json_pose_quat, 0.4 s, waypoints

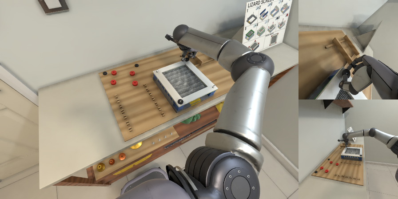R 537 -475 960, 0 0 -100, 10 -99 0, 10, tips 15 23 91, 15 54 92, 5 37 55, -8 36 48. Base. Head -27 56. Camera 115 -35 1416, 51 -25 -83, -45 -89 0
{"arm": {"position": [0.537, -0.475, 0.960], "rotation": [0.000, 0.999, 0.050, 0.000], "gripper": 0.010, "thumb": [0.015, 0.023, 0.091], "index": [0.015, 0.054, 0.092], "middle": [0.005, 0.037, 0.055], "ring": [-0.008, 0.036, 0.048]}, "base": [0.000, 0.000, 0.000], "head": [-0.464, 0.970]}

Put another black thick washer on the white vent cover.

{"arm": {"position": [0.536, -0.475, 0.952], "gripper": 0.000, "thumb": [0.015, 0.027, 0.089], "index": [0.015, 0.050, 0.090]}}
